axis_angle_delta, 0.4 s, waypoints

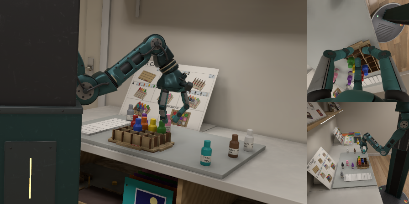R 93 -433 131, 1 2 -100, 27 96 2, 27, tips 0 -22 152, 19 11 153, -19 11 152. Base. Camera -1110 10 405, 94 -30 -17, -29 -95 7

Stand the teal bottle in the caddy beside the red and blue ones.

position: -13.4 -8.0 -1.5; rotation: -0.05 0.02 -1.00 13.4; gripper: 2.7; thumb: 0.0 0.0 0.1; index: 0.0 0.0 0.0; middle: 0.0 0.0 0.0
base: 0.0 0.0 0.0
